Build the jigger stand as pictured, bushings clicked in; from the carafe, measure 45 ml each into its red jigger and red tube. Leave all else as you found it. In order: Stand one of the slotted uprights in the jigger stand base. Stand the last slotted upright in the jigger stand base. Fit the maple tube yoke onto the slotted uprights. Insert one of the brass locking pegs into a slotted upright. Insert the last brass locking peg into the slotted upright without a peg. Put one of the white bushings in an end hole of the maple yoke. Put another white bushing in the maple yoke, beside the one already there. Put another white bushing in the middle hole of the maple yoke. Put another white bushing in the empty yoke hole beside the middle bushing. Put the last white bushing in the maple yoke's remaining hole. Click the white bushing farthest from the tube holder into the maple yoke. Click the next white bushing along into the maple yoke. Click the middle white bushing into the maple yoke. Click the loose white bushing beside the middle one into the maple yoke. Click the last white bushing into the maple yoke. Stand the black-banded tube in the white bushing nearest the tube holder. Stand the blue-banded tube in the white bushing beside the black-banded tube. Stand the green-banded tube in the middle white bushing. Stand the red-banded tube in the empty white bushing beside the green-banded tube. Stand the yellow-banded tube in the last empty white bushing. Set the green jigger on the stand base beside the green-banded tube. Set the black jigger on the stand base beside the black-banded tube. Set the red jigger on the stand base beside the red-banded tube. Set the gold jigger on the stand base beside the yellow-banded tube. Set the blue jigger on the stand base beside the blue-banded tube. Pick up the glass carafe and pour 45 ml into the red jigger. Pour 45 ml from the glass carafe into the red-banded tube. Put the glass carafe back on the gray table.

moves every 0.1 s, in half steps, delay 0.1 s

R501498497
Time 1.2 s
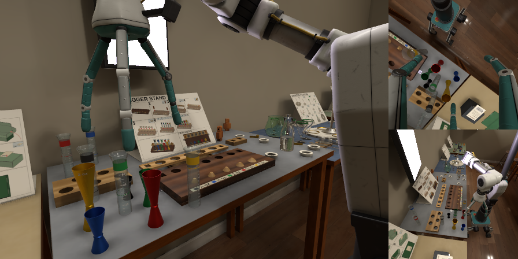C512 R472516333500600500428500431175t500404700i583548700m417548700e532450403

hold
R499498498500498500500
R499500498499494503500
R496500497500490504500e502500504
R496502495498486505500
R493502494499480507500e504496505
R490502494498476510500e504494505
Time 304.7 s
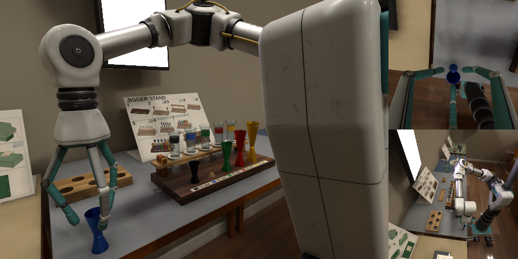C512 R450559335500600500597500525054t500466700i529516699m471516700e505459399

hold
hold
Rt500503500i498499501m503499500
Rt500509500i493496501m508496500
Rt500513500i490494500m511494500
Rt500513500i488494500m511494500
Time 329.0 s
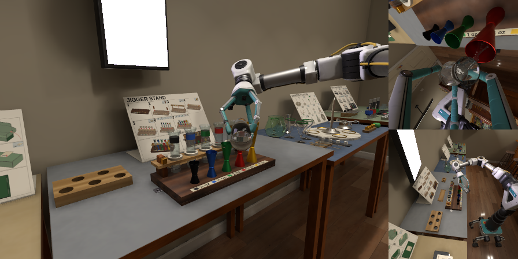C512 R534535395485562423599511489051t500457701i521517701m481516702e627486413

hold
hold
hold
hold
hold
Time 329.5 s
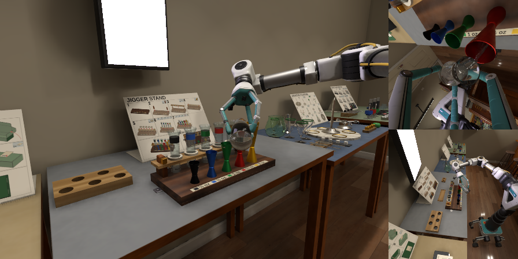C512 R534535395485562423599511489051t500457701i521517701m481516702e627486413

hold
hold
hold
hold
hold
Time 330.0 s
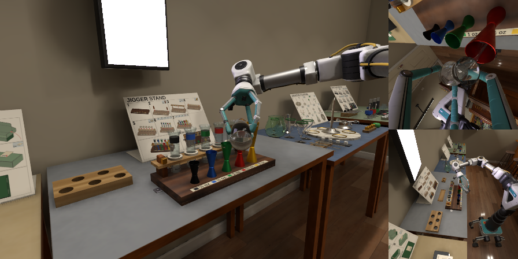C512 R534535395484562423599511489051t500457701i521517701m481516702e627486413

hold
hold
hold
hold
hold
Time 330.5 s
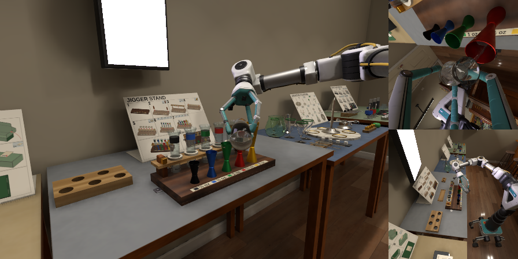C512 R534535395484562423599511489051t500457701i521517701m481516702e627486413

hold
hold
hold
hold
hold
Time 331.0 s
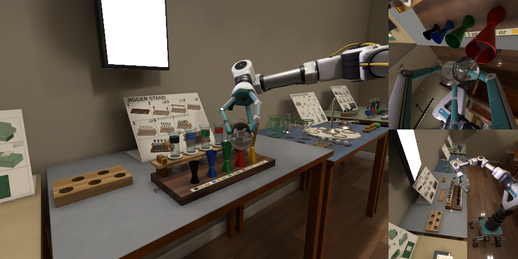C512 R534535395484562423599511489051t500457701i521517701m481516702e627486413

hold
hold
hold
hold
hold
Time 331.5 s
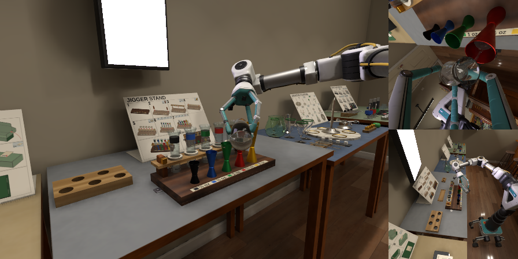C512 R534535395485562423599511489051t500457701i521517701m481516702e627486413

hold
hold
hold
hold
hold
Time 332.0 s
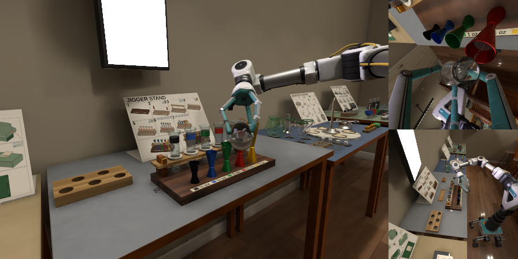C512 R534535395485562423599511489051t500457701i521517701m481516702e627486413

hold
hold
hold
hold
hold
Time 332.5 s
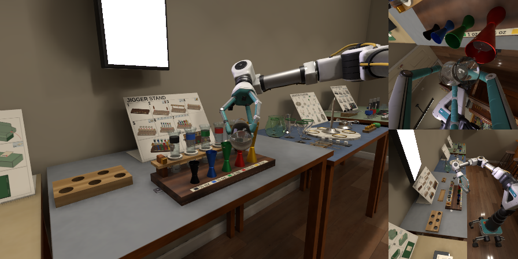C512 R534535395484562423599511489051t500457701i521517701m481516702e627486413

hold
hold
hold
hold
hold
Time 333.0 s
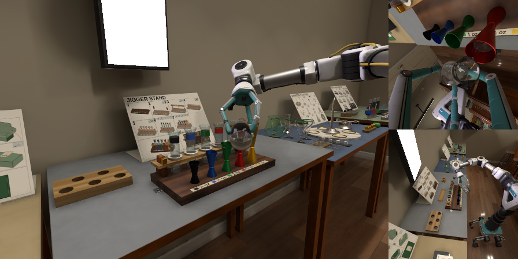C512 R534535395484562423599511489051t500457701i521517701m481516702e627486413

hold
hold
hold
hold
hold
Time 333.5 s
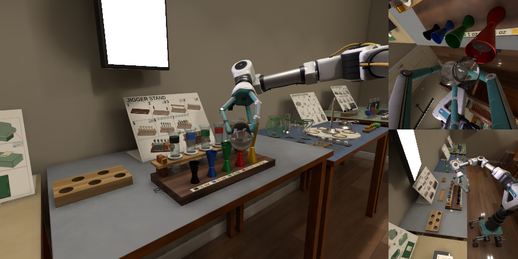C512 R534535395484562423599511489051t500457701i521517701m481516702e627486413

hold
hold
hold
hold
hold
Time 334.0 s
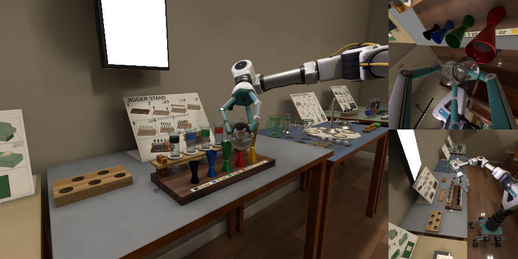C512 R534535395484562423599511489051t500457701i521517701m481516702e627486413

hold
hold
hold
hold
hold
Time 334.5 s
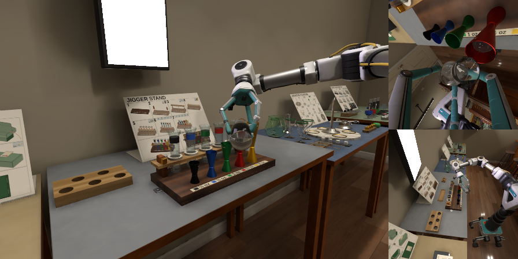C512 R534535395484562423599511489051t500457701i521517701m481516702e627486413

hold
hold
hold
hold
hold
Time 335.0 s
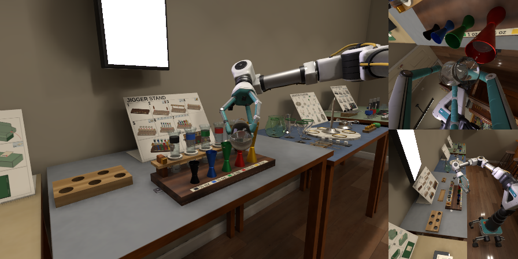C512 R534535395485562423599511489051t500457701i521517701m481516702e627486413

hold
hold
R500494496
R501494497498500501500
hold
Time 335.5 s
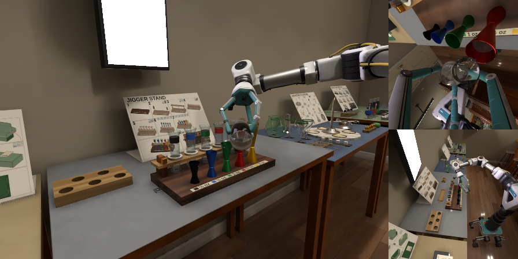C512 R534534395484562423599511489051t500457701i521517701m481516702e627486413

R501494497496500502500
R501494497496500502500
hold
R501494497497500499500
hold
